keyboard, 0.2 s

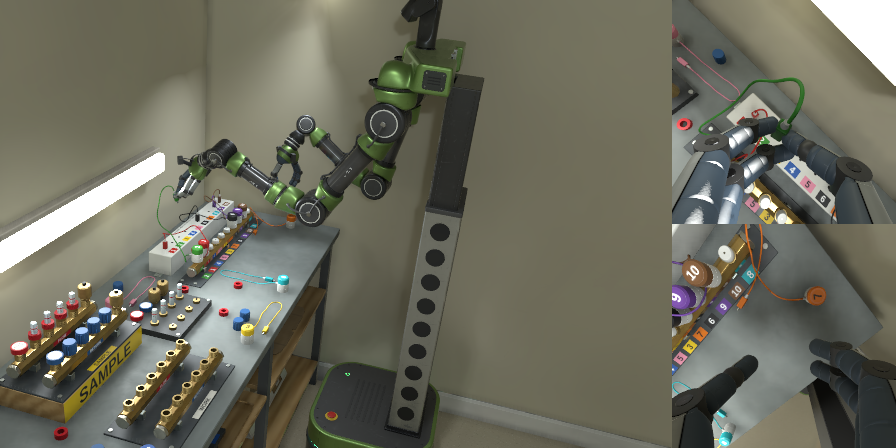R -101 899 2300, 0 100 0, 81 0 59, 49, tips 0 -34 145, 12 32 147, -12 33 147. L -442 855 1997, -54 84 -7, -39 -18 90, 0, tips 0 7 143, 12 -13 147, -12 4 141. Base. Camera 1119, 4 41 91, 99 -10 0

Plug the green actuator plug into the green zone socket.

L> a4 f45 w7 k3 e3 j6 thumb 0 -2 -2 index 0 1 -1 middle 0 1 -1
